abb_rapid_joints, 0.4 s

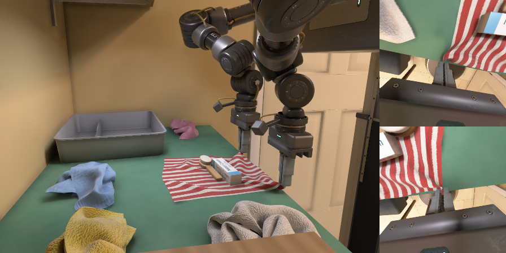R joints 77 10 -122 121 -67 -29 13, 315 -117 30, 0 0 -100, 9 -100 0, 7. L joints 76 10 -123 124 -67 -30 21, 303 123 30, 0 0 -100, 1 -100 0, 2. Torso joints 789. Base. Camera 623 668 301, -17 -96 -24, -99 17 0
T_ROB_R: MoveAbsJ [76.7,10.4,-121.6,121.3,-66.6,-28.6,13.5], vmax, fine, tool0;
T_ROB_R: g_MoveTo 7.3;
T_ROB_L: MoveAbsJ [76.4,10.3,-122.6,123.5,-66.9,-30.2,21.4], vmax, fine, tool0;
T_ROB_L: g_MoveTo 1.6;
Set_torso [789.0];
Set_base [0.0,0.0,0.0];

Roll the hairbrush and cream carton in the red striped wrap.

T_ROB_R: MoveAbsJ [78.7,11.1,-120.1,121.1,-67.0,-24.6,14.2], vmax, fine, tool0;
T_ROB_R: g_MoveTo 4.7;
T_ROB_L: MoveAbsJ [78.4,11.6,-121.1,123.7,-66.6,-26.8,19.8], vmax, fine, tool0;
T_ROB_L: g_MoveTo 3.5;
Set_base [0.1,0.0,0.0];
